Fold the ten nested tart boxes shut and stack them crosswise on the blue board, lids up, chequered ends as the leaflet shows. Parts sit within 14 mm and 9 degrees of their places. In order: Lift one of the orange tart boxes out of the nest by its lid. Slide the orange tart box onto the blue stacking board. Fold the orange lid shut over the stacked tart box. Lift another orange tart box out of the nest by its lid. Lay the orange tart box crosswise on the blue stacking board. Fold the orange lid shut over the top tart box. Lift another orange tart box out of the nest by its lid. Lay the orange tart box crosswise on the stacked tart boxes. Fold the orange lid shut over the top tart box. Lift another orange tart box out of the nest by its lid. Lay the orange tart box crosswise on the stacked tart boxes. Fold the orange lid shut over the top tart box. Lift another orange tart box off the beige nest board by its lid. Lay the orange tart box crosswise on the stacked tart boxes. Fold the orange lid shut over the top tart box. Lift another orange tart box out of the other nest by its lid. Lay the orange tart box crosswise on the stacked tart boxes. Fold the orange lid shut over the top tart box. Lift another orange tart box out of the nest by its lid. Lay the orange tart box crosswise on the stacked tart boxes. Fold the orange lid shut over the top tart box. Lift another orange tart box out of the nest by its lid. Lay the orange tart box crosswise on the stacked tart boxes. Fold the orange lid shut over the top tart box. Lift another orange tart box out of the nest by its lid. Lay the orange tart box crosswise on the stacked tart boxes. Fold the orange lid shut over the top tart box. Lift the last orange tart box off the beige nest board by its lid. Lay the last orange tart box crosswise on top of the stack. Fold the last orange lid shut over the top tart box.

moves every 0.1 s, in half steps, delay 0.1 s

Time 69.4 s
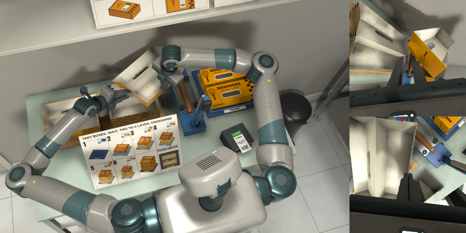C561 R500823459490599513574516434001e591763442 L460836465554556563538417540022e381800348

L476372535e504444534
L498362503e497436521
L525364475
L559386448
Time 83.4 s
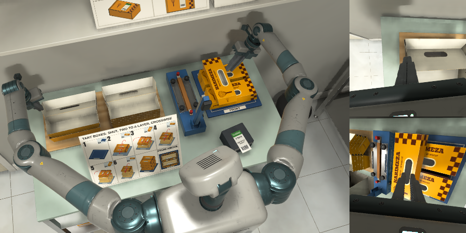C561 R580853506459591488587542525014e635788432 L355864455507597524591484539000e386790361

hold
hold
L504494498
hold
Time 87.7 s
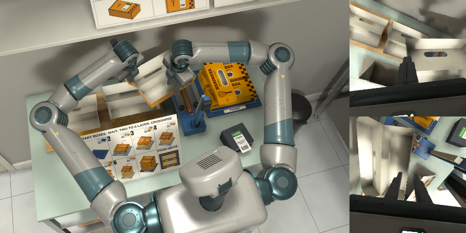C561 R509805447491599511559514421034e600747439 L465808458497597524571485569000e406761385

hold
R500512500
R501528503502498501500
R501544503
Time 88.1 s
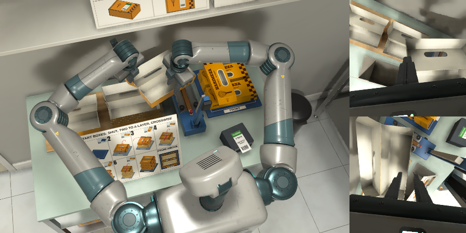C561 R509807448491599512560515421034e600748439 L465808458496597524570485570000e406761385

R501550503503498502500
R501548503
R500540504
R499526502 L500498496
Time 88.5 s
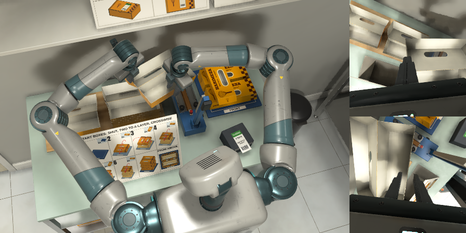C561 R509815449490599513560516422034e600753440 L465808458496597524570485570000e406761385

hold
hold
hold
R502498497499500502466
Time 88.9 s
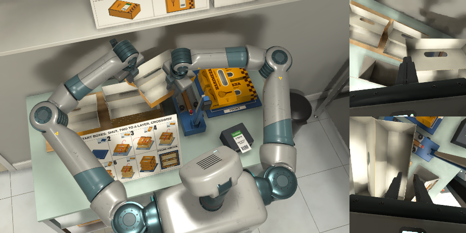C561 R509816449490599513560516422034e600754440 L464808458496597524570485570000e406761385

hold
hold
R502498497500500500500
L500498500500500500522
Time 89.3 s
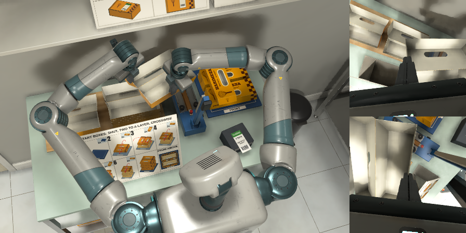C561 R509817449490599512560516421001e601754440 L465808457497597524570485569000e406761385

hold
L501498498
hold
L499490490
L490474478501498498500
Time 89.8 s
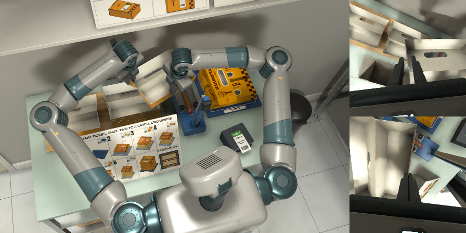C561 R509816449490599512560516422001e601754440 L464808458497597524570485569022e406761385

L476476466504500493500
L457496457508504486500
L455526461512508475500
L470546476519510467500
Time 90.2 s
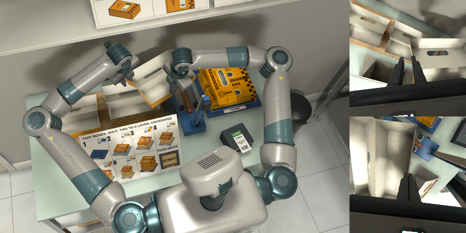C561 R509816449490599512560516422001e601754440 L459806452503596528570478568022e397763377

L490556490522512462500
L503558499524514458500e439582422
L510558503524516458500
L510558503526516457500
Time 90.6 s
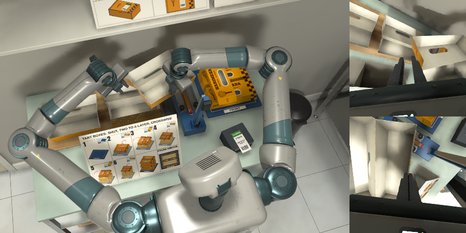C561 R509817449490599512560516422001e601755440 L458816452526589538567455559022e386776363

L511558501526516457500
L509556500527514456500
L514556503526514455500
L523554508525514457500
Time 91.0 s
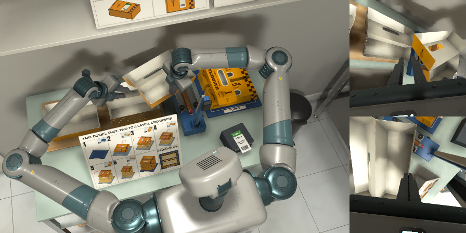C561 R509816449490599512560516422001e601755440 L460826452550573546558432545022e380791350

L547548522523512463500
L580534541518508473500
L581500560
L547458575
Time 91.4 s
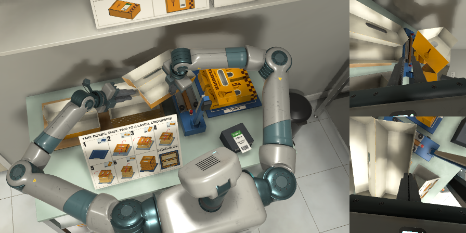C561 R509816449490599513560516422001e601755440 L469832458564558550548419534022e383802351

L507416573e530466568
L487384555e519448552
L493366524e507432536
L513360489
